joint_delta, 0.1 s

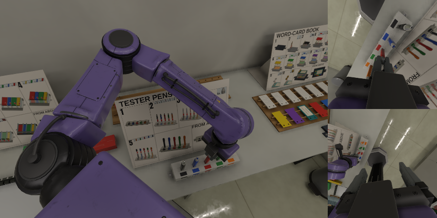R joints 170 39 42 112 -1 -108 80, 380 -188 416, 0 0 -100, 0 -100 0, 94. L joints 101 26 73 118 -60 -89 -80, 367 23 128, -1 0 -100, 28 96 0, 11. Torso joints 763. Base. Head 36 54. Camera 109 43 670, 47 35 -81, 59 -81 0

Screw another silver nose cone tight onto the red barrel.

R500500500500500500500500 L499499501499500499492489 E499500
